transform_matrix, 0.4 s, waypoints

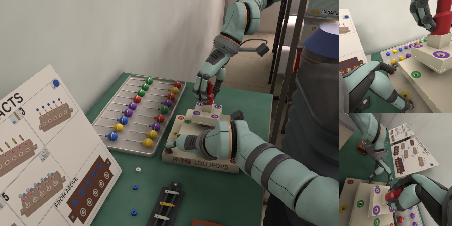R 360 -75 948, 0 0 -100, 75 66 0, 17, tips 12 25 104, 20 54 105, 6 55 104. L 398 4 834, -8 -54 -84, -98 20 -4, 81, tips 14 7 102, 20 -88 105, 5 -90 105. Base. Camera 403 713 1398, 6 -84 -54, -100 -8 2
right matrix: -0.657 0.754 0.001 0.360 0.754 0.657 -0.001 -0.075 -0.002 0.000 -1.000 0.948; gripper: 0.017; thumb: 0.012 0.025 0.104; index: 0.020 0.054 0.105; middle: 0.006 0.055 0.104
left matrix: -0.189 -0.979 -0.079 0.398 -0.817 0.201 -0.540 0.004 0.545 -0.038 -0.838 0.834; gripper: 0.081; thumb: 0.014 0.007 0.102; index: 0.020 -0.088 0.105; middle: 0.005 -0.090 0.105
base: 0.000 0.000 0.000

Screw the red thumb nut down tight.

right matrix: -0.397 0.918 0.001 0.361 0.918 0.397 -0.006 -0.074 -0.006 -0.001 -1.000 0.949; gripper: 0.001; thumb: 0.015 0.048 0.095; index: 0.019 0.044 0.102; middle: 0.005 0.046 0.101
left matrix: -0.189 -0.979 -0.076 0.398 -0.819 0.200 -0.538 0.005 0.542 -0.039 -0.839 0.830; gripper: 0.080; thumb: 0.007 0.005 0.102; middle: 0.004 -0.088 0.106
